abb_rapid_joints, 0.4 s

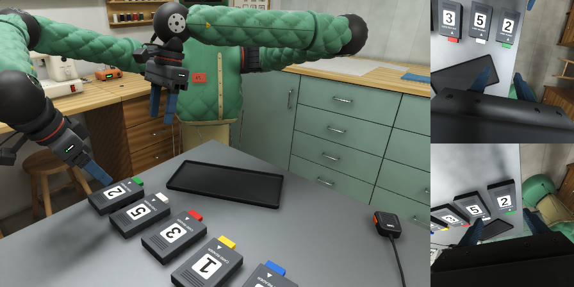R joints 118 42 -124 76 -39 87 -103, 865 -316 953, -28 38 -88, -81 -59 0, 86. L joints 107 15 -89 94 100 -81 25, 750 -178 1025, 15 -21 -97, -81 -59 1, 52. Torso joints 474. Camera 1407 -122 1282, -88 10 -46, 12 99 -1
T_ROB_R: MoveAbsJ [118.1,42.1,-123.9,76.4,-39.3,87.2,-102.6], vmax, fine, tool0;
T_ROB_R: g_MoveTo 86.0;
T_ROB_L: MoveAbsJ [107.2,15.4,-88.6,93.6,100.3,-80.9,25.5], vmax, fine, tool0;
T_ROB_L: g_MoveTo 52.0;
Set_torso [473.6];

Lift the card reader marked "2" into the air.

T_ROB_R: MoveAbsJ [115.2,43.5,-125.2,80.5,-41.1,81.7,-102.7], vmax, fine, tool0;
T_ROB_L: MoveAbsJ [107.1,15.4,-88.6,93.5,100.3,-80.9,25.4], vmax, fine, tool0;
